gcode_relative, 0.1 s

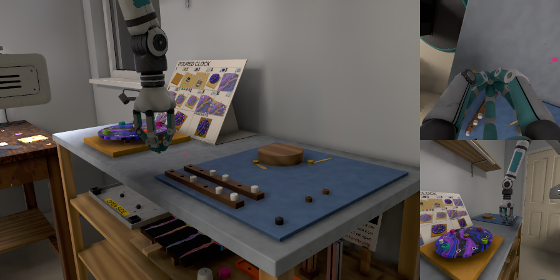R 444 67 70, 0 -1 -100, 87 -49 0, 9, tips 0 -12 147, 12 -4 146, 8 11 147, -7 11 148, -12 -4 147. Base. Camera 19 -708 295, 59 77 -24, 79 -61 -4

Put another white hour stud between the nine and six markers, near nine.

G91 G1 X2.5 Y28.7 Z1.4 A0.0 B-0.1 C-1.8 S0.0
